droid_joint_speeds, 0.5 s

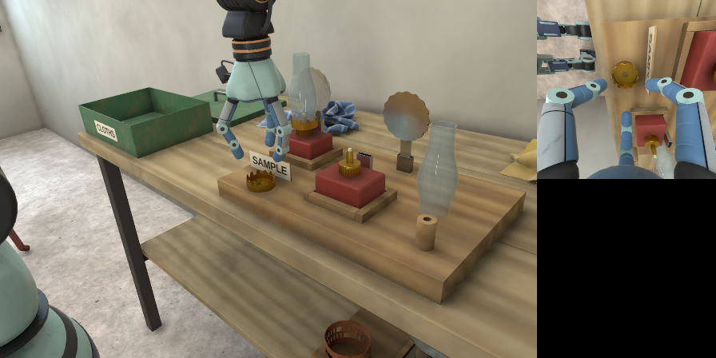R joints -5 2 114 -2 52 30, 384 33 112, 0 0 -100, 91 -40 0, 62, tips 0 -39 147, 34 19 146, -34 20 147. Torso joints 144. Base. Camera 47 -516 370, 48 76 -44, 82 -56 -8

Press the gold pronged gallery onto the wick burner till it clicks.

[-0.05, 0.04, 0.05, -0.03, -0.08, -1.09, 0.56, 0.000, 0.000, 0.000, 0.000, 0.000, 0.000, 0.000, 0.000, 0.000, 0.000, 0.000, 0.000, 0.000]
